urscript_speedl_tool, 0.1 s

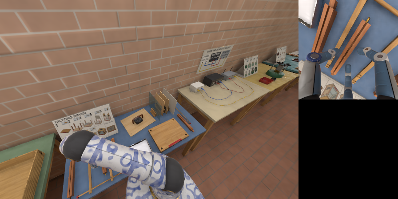R -373 835 260, 18 98 10, -87 21 -45, 53, tips 0 -34 147, 30 17 147, -30 17 147. Base. Camera 1618, 0 67 74, 100 0 0

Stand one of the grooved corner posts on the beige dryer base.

speedl(in_tool([0.000, 0.014, 0.069, 0.00, 0.00, 0.00]), a=5)
rq_move(160)
set_thumb([0.000, 0.000, 0.000])
set_index([0.000, 0.000, 0.000])
set_middle([0.000, 0.000, 0.000])
set_base([0.000, 0.000, 0.00])
